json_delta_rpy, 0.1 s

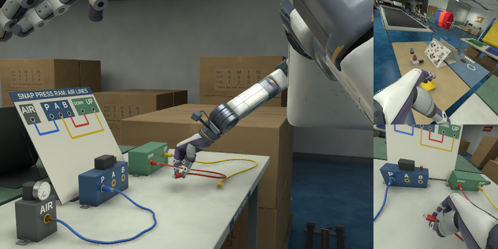R 487 -278 66, 15 36 -92, 91 -41 -1, 5, tips 15 31 125, 16 58 126, 7 45 64, -10 42 58, -21 41 52. L 320 491 445, 69 -26 -68, -27 -96 9, 96, tips 15 12 123, 21 -106 124, 4 -106 125, -13 -107 122, -28 -104 102. Base. Camera 59 804 387, 35 -93 -14, -94 -35 0

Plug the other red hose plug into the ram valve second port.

{"right": {"position": {"x": 6.2, "y": 3.4, "z": 1.4}, "rotation": {"roll": 0.1, "pitch": 0.0, "yaw": -4.0}, "grip": 0.00}}
